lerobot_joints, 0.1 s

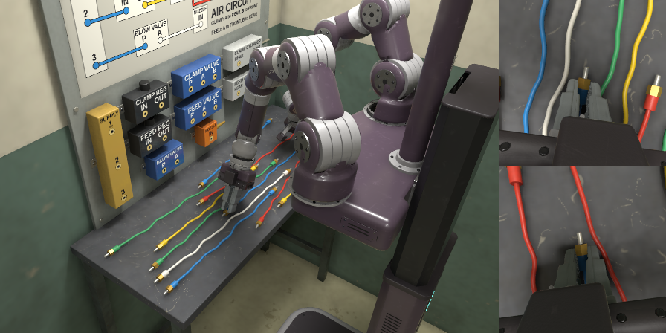R joints 12 27 86 49 -66 27 139, 376 -351 838, 0 -42 -91, -100 -1 0, 13. L joints -32 42 61 58 -34 39 154, 373 88 840, -2 43 -90, 100 3 -1, 13. Torso joints 818. Base. Camera -219 857 1693, 45 -67 -59, -81 -58 3
{"right_j1.pos": 12.0, "right_j2.pos": 27.4, "right_j3.pos": 85.5, "right_j4.pos": 49.4, "right_j5.pos": -65.6, "right_j6.pos": 27.0, "right_j7.pos": 139.3, "right_grip.pos": 14, "left_j1.pos": -31.8, "left_j2.pos": 42.3, "left_j3.pos": 61.0, "left_j4.pos": 58.1, "left_j5.pos": -34.3, "left_j6.pos": 38.9, "left_j7.pos": 154.0, "left_grip.pos": 14, "t1.pos": 817.6, "forward.pos": 0.0, "left.pos": 0.0, "turn_left.pos": 0.0}

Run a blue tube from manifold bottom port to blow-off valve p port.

{"right_j1.pos": 12.0, "right_j2.pos": 27.3, "right_j3.pos": 85.5, "right_j4.pos": 49.5, "right_j5.pos": -65.5, "right_j6.pos": 27.1, "right_j7.pos": 139.3, "right_grip.pos": 0, "left_j1.pos": -31.6, "left_j2.pos": 42.6, "left_j3.pos": 61.1, "left_j4.pos": 58.0, "left_j5.pos": -34.3, "left_j6.pos": 38.4, "left_j7.pos": 153.9, "left_grip.pos": 0, "t1.pos": 817.3, "forward.pos": 0.0, "left.pos": 0.0, "turn_left.pos": 0.0}
